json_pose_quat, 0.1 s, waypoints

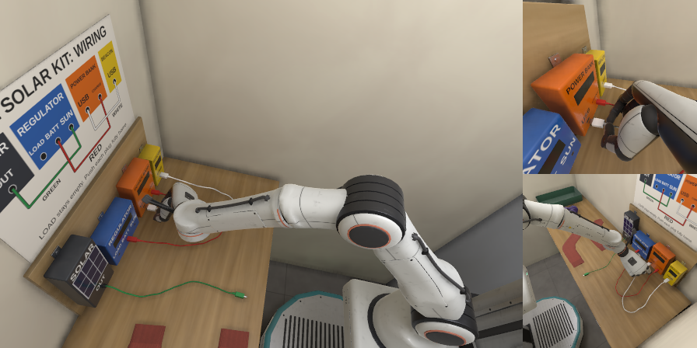R 812 -218 78, 57 4 -82, -3 -100 -6, 0, tips 24 55 155, 27 74 157, 10 64 89, -14 61 79, -31 59 72. Camera 530 238 892, -2 -66 -75, -97 -15 16
{"arm": {"position": [0.812, -0.218, 0.078], "rotation": [0.026, -0.954, 0.022, -0.296], "gripper": 0.000, "thumb": [0.024, 0.055, 0.155], "index": [0.027, 0.074, 0.157], "middle": [0.010, 0.064, 0.089], "ring": [-0.014, 0.061, 0.079], "little": [-0.031, 0.059, 0.072]}}

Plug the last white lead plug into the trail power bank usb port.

{"arm": {"position": [0.818, -0.218, 0.079], "rotation": [0.026, -0.955, 0.022, -0.296], "gripper": 0.001, "thumb": [0.025, 0.062, 0.152], "index": [0.028, 0.067, 0.153], "middle": [0.010, 0.063, 0.090], "ring": [-0.014, 0.061, 0.080], "little": [-0.030, 0.059, 0.073]}}
